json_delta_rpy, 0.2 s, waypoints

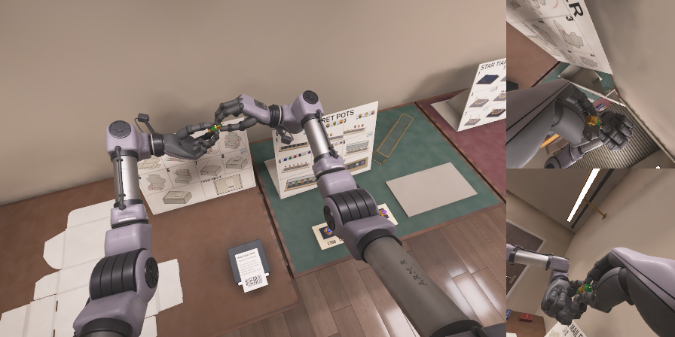R 659 -62 378, 6 92 -38, 25 35 90, 11, tips 16 34 124, 22 61 125, 5 59 124, -12 43 56, -28 40 51. L 661 -33 368, -2 -92 39, -4 39 92, 15, tips 15 -31 124, 22 -62 125, 5 -61 124, -11 -40 61, -27 -38 55. Base. Head -17 60. Camera 223 -20 877, 47 -15 -87, -30 -96 0

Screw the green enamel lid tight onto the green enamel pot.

{"right": {"position": {"x": -0.2, "y": -0.2, "z": -0.1}, "rotation": {"roll": 0.0, "pitch": 1.6, "yaw": -0.5}, "grip": 0.00, "thumb": {"thumb_x": 2.4, "thumb_y": 18.4, "thumb_z": -6.3}, "index": {"index_x": -1.0, "index_y": -10.6, "index_z": -3.8}, "middle": {"middle_x": 0.0, "middle_y": -7.0, "middle_z": -3.0}, "ring": {"ring_x": 0.1, "ring_y": 0.0, "ring_z": -0.1}, "little": {"little_x": 0.2, "little_y": 0.1, "little_z": 0.2}}, "left": {"position": {"x": -0.9, "y": 0.3, "z": 1.1}, "rotation": {"roll": -0.3, "pitch": -1.0, "yaw": 0.5}, "grip": 0.00, "thumb": {"thumb_x": 1.0, "thumb_y": -10.9, "thumb_z": -3.0}, "index": {"index_x": -1.0, "index_y": 6.9, "index_z": -2.0}, "middle": {"middle_x": 0.0, "middle_y": 3.9, "middle_z": -1.7}, "ring": {"ring_x": 0.0, "ring_y": 0.0, "ring_z": -3.0}, "little": {"little_x": 0.0, "little_y": 0.0, "little_z": -1.2}}}
